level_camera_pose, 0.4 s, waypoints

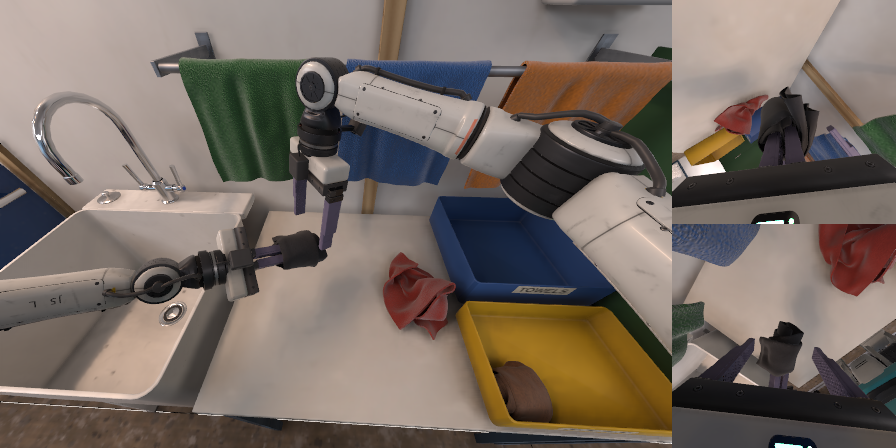R -52 339 335, -14 99 -8, 53 0 -85, 108. L -75 402 319, 80 33 50, -30 -49 82, 5. Base. Head 0 45. Camera 1357, 0 71 71, 100 0 0
R487585334486599492553500415108 L481600330580533550470451582005 B500500500 E500500

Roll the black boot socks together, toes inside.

R486587334 L481600330580533550470451581000 E501500
